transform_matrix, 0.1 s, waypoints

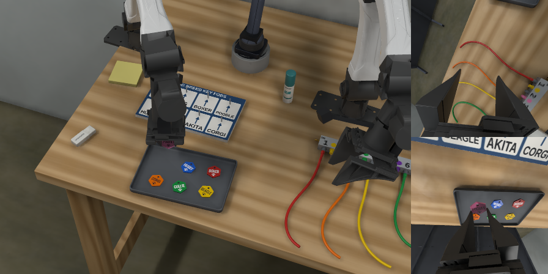R 383 -44 59, 23 11 -97, -42 91 0, 30. L 347 329 117, 41 -22 -88, -88 -34 -33, 75. Camera 1197 435 1186, -58 -28 -76, -43 90 0
right matrix: -0.880 -0.416 0.229 0.383 -0.403 0.909 0.106 -0.044 -0.253 0.001 -0.968 0.059; gripper: 0.030
left matrix: 0.225 -0.882 0.415 0.347 -0.915 -0.337 -0.222 0.329 0.335 -0.330 -0.883 0.117; gripper: 0.075

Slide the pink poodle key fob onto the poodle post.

right matrix: -0.889 -0.388 0.242 0.358 -0.373 0.922 0.106 -0.036 -0.264 0.004 -0.964 0.066; gripper: 0.019
